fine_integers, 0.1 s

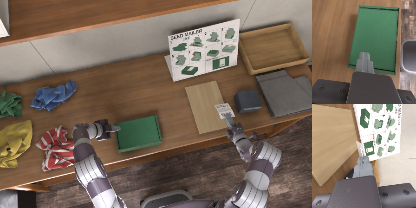R 493 -397 138, 95 4 -30, 30 1 95, 0. L 564 177 159, 14 -64 -75, -98 3 -20, 0. Base. Camera 173 65 1390, 36 -8 -93, -24 -97 0
49259,-39684,13843,14101,14627,10802,27,56361,17705,15867,17758,-19663,8612,0,0,0,0

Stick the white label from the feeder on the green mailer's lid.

49654,-32738,14246,14311,15132,10711,0,56369,17734,15863,17764,-19666,8610,0,-5,3,1
